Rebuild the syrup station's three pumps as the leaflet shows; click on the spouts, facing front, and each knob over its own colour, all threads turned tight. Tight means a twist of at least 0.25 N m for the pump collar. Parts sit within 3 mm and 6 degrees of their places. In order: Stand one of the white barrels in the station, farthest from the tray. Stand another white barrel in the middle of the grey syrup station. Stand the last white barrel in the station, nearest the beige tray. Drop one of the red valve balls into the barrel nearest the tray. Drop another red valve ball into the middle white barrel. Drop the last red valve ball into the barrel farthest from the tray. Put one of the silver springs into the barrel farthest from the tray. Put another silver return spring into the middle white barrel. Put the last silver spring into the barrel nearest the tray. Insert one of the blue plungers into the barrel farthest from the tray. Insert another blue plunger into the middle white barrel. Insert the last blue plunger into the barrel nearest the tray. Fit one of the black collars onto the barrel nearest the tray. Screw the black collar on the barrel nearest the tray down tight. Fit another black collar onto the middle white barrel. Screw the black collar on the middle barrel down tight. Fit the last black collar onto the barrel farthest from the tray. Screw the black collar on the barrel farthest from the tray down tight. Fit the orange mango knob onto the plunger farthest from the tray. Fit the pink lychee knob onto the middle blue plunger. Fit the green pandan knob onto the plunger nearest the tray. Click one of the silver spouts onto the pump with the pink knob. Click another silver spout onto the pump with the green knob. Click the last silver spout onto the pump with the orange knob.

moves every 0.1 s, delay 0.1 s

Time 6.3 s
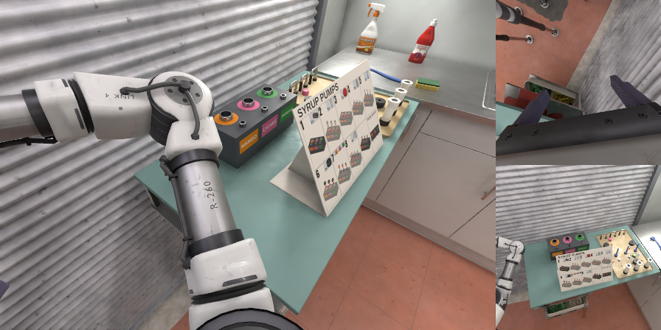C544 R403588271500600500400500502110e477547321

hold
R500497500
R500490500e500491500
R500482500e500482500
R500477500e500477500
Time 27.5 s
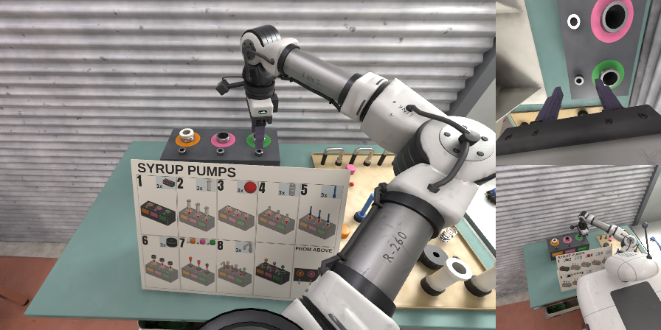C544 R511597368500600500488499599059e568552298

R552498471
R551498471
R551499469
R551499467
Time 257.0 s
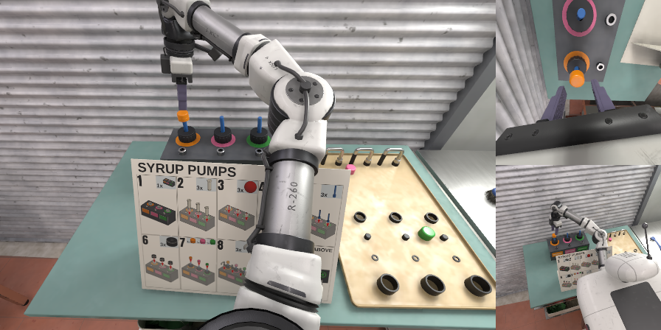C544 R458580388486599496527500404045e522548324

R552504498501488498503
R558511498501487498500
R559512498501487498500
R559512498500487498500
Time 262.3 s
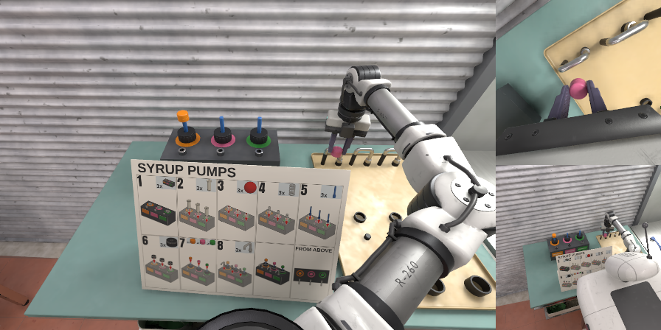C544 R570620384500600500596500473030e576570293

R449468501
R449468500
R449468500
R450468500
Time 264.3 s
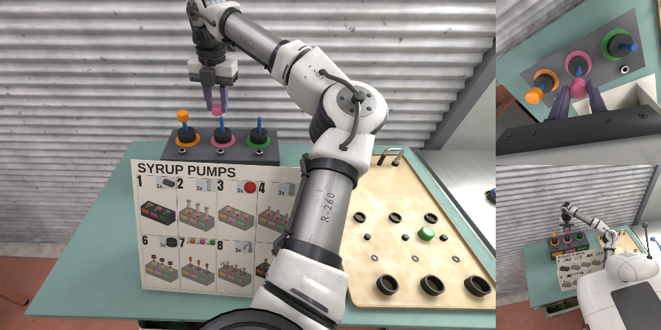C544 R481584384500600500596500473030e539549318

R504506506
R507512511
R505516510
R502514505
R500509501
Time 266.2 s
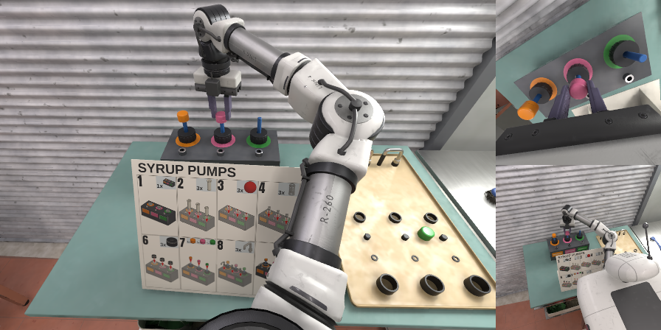C544 R483592388500600500596500473030e540553319

R500478499
R500482499
R500489501
R500496501
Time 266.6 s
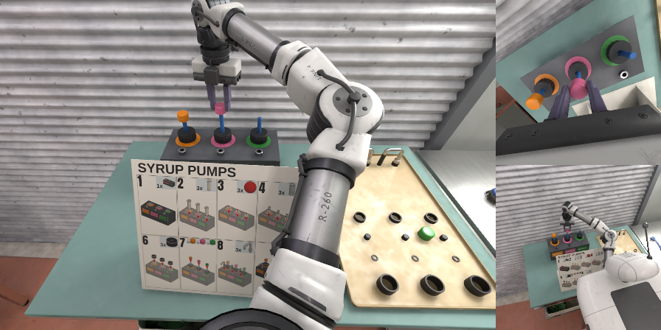C544 R483584388500600500596500473030e538549319

R500498500
hold
hold
R500506500
R500515500
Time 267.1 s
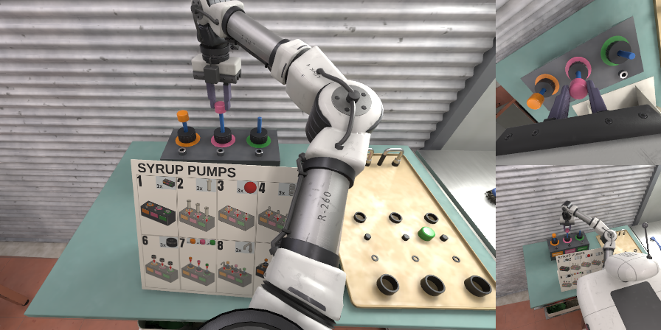C544 R483584388500600500596500473030e538549319

R500520500
R500518500500500500515
R500511500
hold
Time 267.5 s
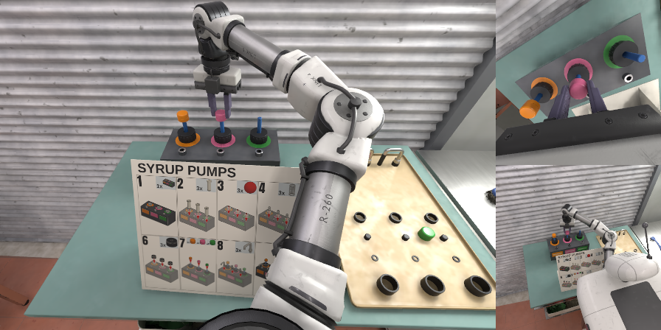C544 R483591388500600500596500473030e539552319

hold
hold
hold
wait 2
R500483499
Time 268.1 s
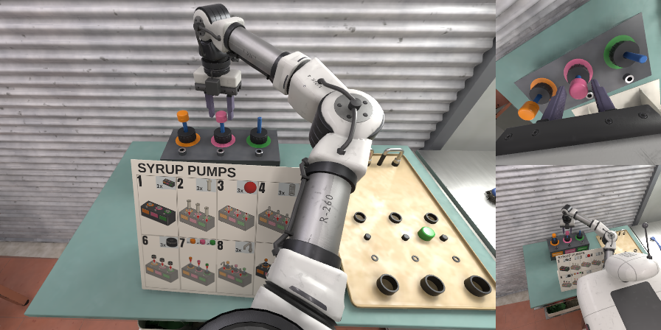C544 R483592388500600500596500473045e540552319

R502468498
R511467494500501500500
R522480490500503500500
R536498484500504500500
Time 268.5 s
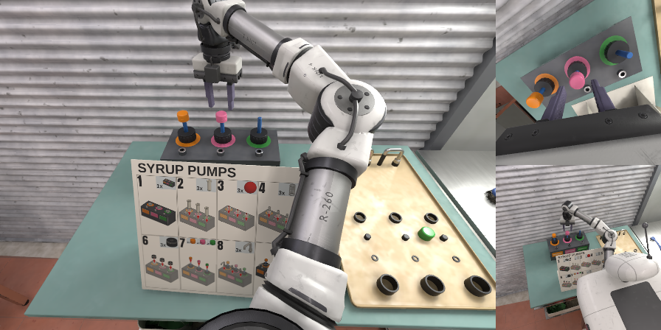C544 R485582387500600500596500473045e539548318

R545512479500505500503
R551520476499506500500
R551521476499506500500e545514471
R550521477500505500500
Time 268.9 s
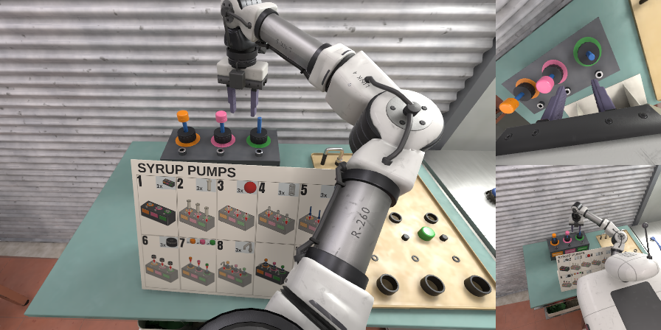C544 R502585379500600500594500466048e555549309

R550521477500505500500
R551521476499506500500
R551521476499506500500
R551521477500505500500
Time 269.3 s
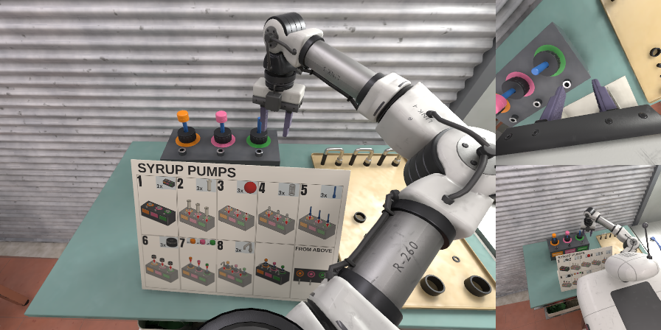C544 R523593369500600500591500459048e571554295

R551520477500505500500
R551520476499506500500
R550521476499506500500
R550521476500506500500
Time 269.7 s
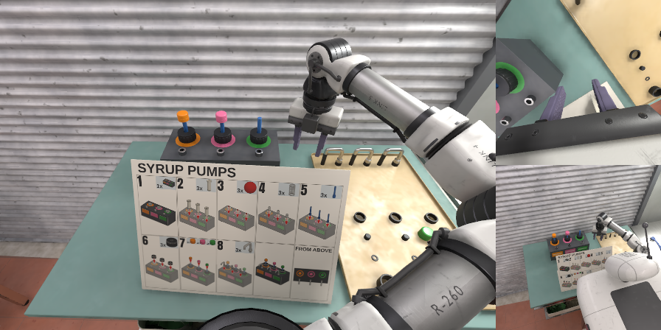C544 R544602360500600500588500452048e583560279

R551520476500505499500
R551520476500505499500e513515465
R550521477500506500500
R550521477500506500500
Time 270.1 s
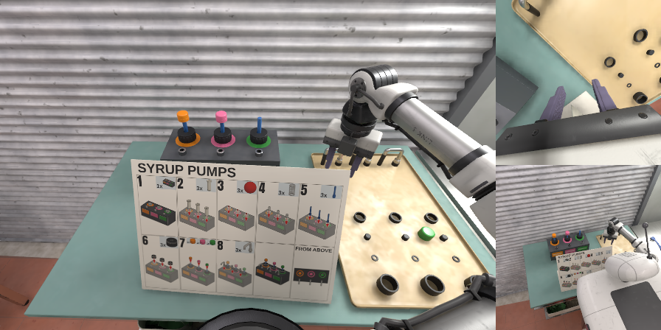C544 R564610350500600500584500445048e590565264

R551520476500506500500
R551520476499505500500
R551521476499505500500
R550521477500506499500
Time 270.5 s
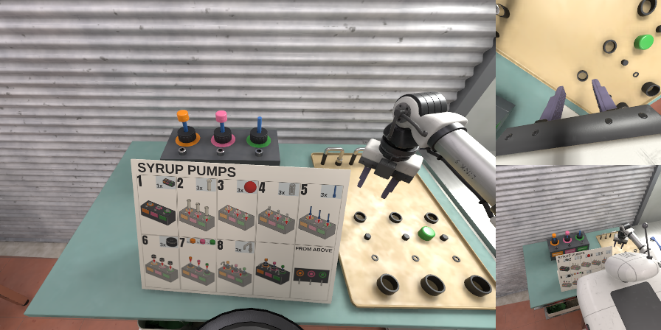C544 R585619340500600500579500438048e593570250

R550520476500506499500
R550520476500506500500
R550520476500505500500
R544518480500505500500
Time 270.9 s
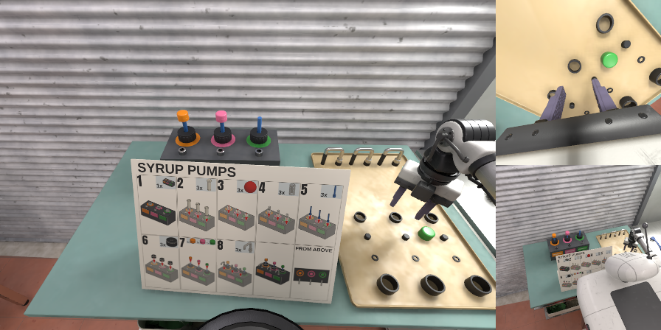C544 R606627331500600500574500432048e593575241

R535513484500504499500
R519508491
R507503496
hold
